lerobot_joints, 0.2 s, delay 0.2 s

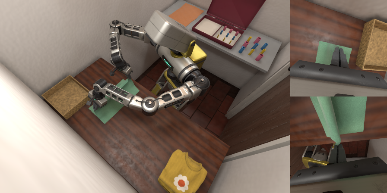R joints 89 52 -90 123 107 -89 49, 303 -155 937, -28 11 -95, 34 -92 -21, 2. L joints 86 -1 -85 56 -115 81 80, 600 -32 939, 38 1 -92, 35 -93 13, 2. Torso joints 387. Base. Camera 554 479 1811, -27 -43 -86, -87 48 3
{"right_j1.pos": 88.8, "right_j2.pos": 52.1, "right_j3.pos": -89.8, "right_j4.pos": 123.0, "right_j5.pos": 106.6, "right_j6.pos": -88.9, "right_j7.pos": 48.9, "right_grip.pos": 2, "left_j1.pos": 86.2, "left_j2.pos": -1.2, "left_j3.pos": -85.0, "left_j4.pos": 56.1, "left_j5.pos": -115.5, "left_j6.pos": 80.6, "left_j7.pos": 80.3, "left_grip.pos": 2, "t1.pos": 387.4, "forward.pos": 0.0, "left.pos": 0.0, "turn_left.pos": 0.0}

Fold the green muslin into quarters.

{"right_j1.pos": 83.8, "right_j2.pos": 58.6, "right_j3.pos": -92.1, "right_j4.pos": 120.3, "right_j5.pos": 100.1, "right_j6.pos": -86.4, "right_j7.pos": 38.7, "right_grip.pos": 0, "left_j1.pos": 82.4, "left_j2.pos": -11.6, "left_j3.pos": -87.8, "left_j4.pos": 41.3, "left_j5.pos": -119.6, "left_j6.pos": 72.0, "left_j7.pos": 78.9, "left_grip.pos": 0, "t1.pos": 387.4, "forward.pos": 0.0, "left.pos": 0.0, "turn_left.pos": 0.0}
